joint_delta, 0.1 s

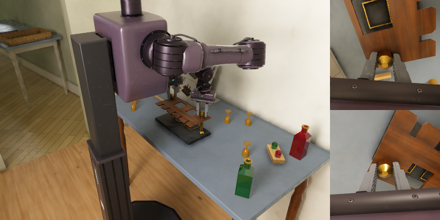R joints 84 10 -107 97 -73 -8 138, 386 12 136, 0 -1 -100, -61 79 -1, 28. L joints 95 61 -123 120 -64 -11 -138, 360 259 135, 0 0 -100, -97 23 0, 28. Torso joints 820. Base. Camera -307 -869 780, 42 76 -49, 87 -49 -3

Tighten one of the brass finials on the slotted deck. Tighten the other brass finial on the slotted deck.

R474508529494478484715472 L512495484498507506271472 B500500500
